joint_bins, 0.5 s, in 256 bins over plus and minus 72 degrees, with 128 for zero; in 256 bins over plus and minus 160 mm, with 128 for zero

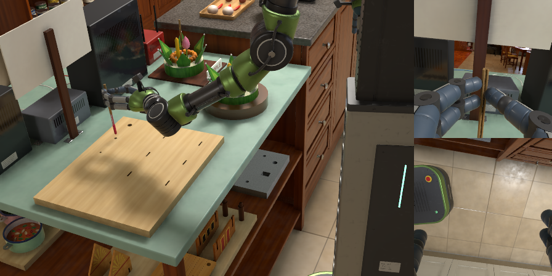R joints -28 45 35 19 -115 31, 563 71 188, 0 0 -100, 100 0 0, 126, tips 0 -75 146, 12 74 147, -12 74 147. L joints 97 6 55 106 -65 -33, 156 780 178, 23 97 1, 97 -23 0, 3, tips 0 11 145, 12 -10 146, -12 -9 146. Torso joints 804. Base. Camera -1114 174 896, 81 21 -55, 20 -98 -7

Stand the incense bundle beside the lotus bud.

128 128 128 128 128 128 255 128 128 128 128 128 128 128 128 128 131 119 162 113 124 157 0 128 128 128 128 128 128 128 128 128 128 128 128 128
